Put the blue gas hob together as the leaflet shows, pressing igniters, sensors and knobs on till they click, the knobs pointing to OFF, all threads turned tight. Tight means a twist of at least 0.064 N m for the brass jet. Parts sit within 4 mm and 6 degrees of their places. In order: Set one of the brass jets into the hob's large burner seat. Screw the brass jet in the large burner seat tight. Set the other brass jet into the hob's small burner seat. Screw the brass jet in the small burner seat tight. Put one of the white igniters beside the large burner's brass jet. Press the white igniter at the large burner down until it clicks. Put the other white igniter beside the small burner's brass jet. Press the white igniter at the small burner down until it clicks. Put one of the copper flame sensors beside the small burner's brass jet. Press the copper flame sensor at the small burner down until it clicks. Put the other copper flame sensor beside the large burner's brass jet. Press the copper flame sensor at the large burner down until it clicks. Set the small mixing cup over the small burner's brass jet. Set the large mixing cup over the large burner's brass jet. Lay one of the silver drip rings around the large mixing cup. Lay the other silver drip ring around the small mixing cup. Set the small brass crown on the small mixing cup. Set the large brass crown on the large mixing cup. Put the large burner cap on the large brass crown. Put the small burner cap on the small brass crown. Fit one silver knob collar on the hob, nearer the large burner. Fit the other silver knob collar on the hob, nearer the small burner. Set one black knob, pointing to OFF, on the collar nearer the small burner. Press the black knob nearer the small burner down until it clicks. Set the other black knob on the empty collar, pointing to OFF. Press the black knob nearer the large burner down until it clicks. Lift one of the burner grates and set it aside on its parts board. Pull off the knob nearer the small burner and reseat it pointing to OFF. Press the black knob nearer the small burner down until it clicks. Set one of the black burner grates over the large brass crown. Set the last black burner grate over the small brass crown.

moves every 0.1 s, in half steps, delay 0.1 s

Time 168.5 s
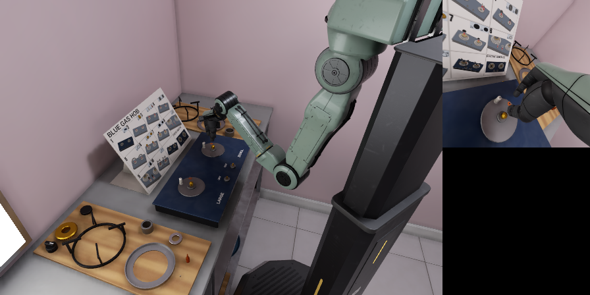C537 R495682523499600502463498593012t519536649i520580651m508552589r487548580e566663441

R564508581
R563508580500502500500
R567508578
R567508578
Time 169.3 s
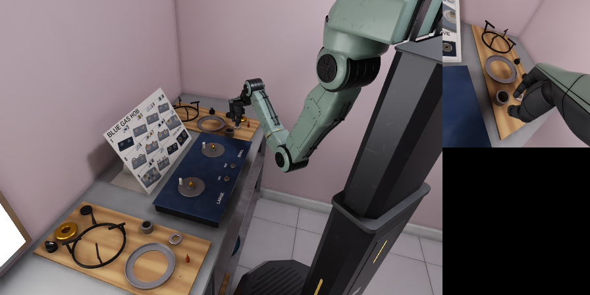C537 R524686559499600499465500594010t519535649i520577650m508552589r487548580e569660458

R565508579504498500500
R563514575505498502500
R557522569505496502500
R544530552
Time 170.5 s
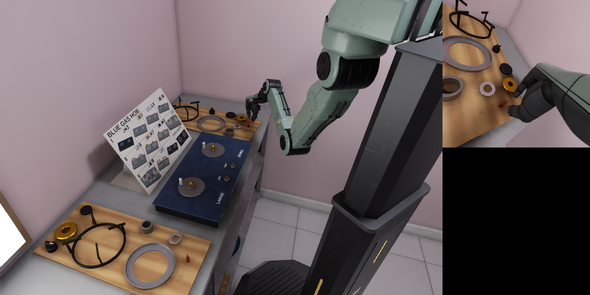C537 R545695584498600503463496593010t519535649i520577650m508552589r487548580e574654472

R489528492499500498500
R490532494
R492532498
R493530499
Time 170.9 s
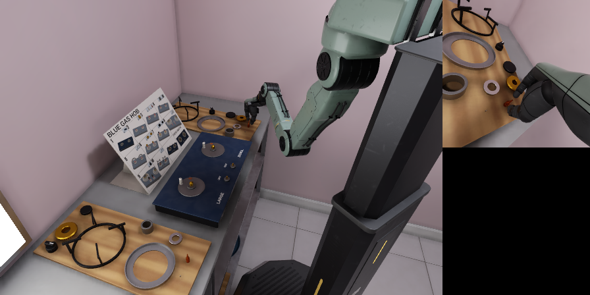C537 R543701583499600503463497593010t519535649i520577650m508552589r487548580e574655471

R495526498
R496514497
hold
hold
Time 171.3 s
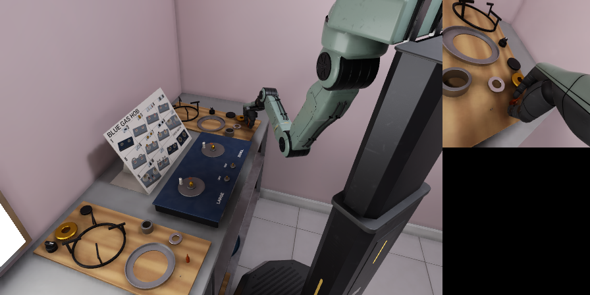C537 R542706583499600503463497593010t519535649i520577650m508552589r487548580e573655471

Rt500501500i500497500
Rt500504500i501494500
Ri501494500
Rt500504500i501493500
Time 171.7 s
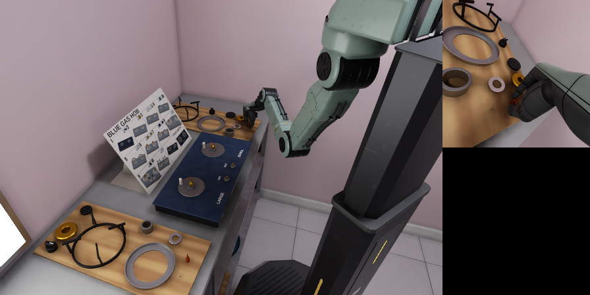C537 R542706583499600503463497593005t519538649i521572651m508552589r487548580e573655470

Rt500504500i501494500
Rt500504500i501494500
Rt500500499i500497499
Rt501504498i501493497m500500499r500500499
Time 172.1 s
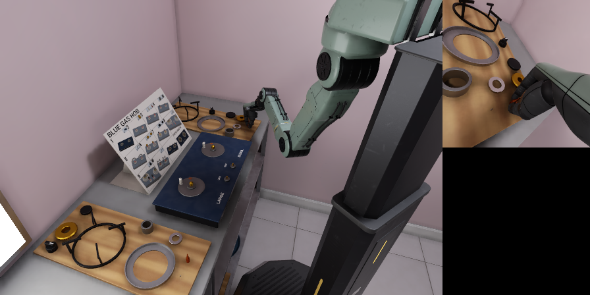C537 R542705583499600503463497593001t519541649i522568651m508552589r487548580e573655470

Rt501509497i502489496m500500496r500500496
Rt501513496i502487495
Rt501512497m500500496r500500496
Rm500500496r500500497
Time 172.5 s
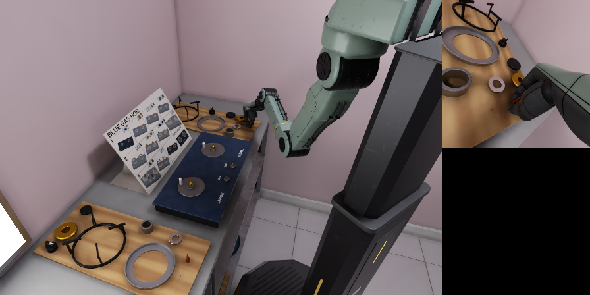C537 R542706583499600503463497593000t519541648i522567650m508552585r487548576e573655471

Ri502488496m500500496r500500497
Rm500500496r500500497
Rm500500496r500501497
R500496500
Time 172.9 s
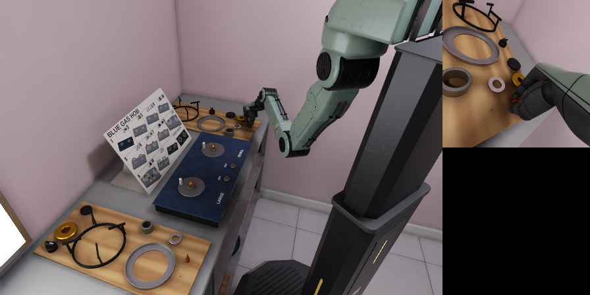C537 R542706583499600503463497593000t519541648i522567650m508552581r487548572e573655471

R500478500t502511497m500500497r500501497
R498456496
R484444483500496500500m500501497r500501497
R468446465497488499500
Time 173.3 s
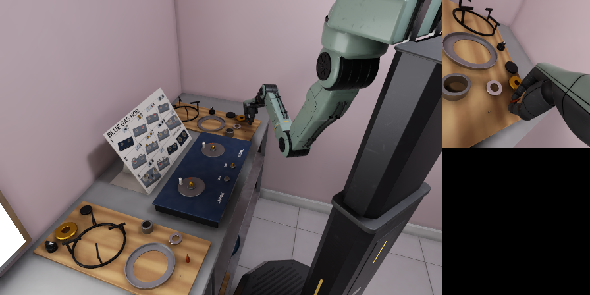C537 R541697581499600503461496592000t519541648i522567650m508553577r487550569e573655470

R453464446495482498500
R442482434495478498500r500502499
R436490428496476497500
R433492427497474499500
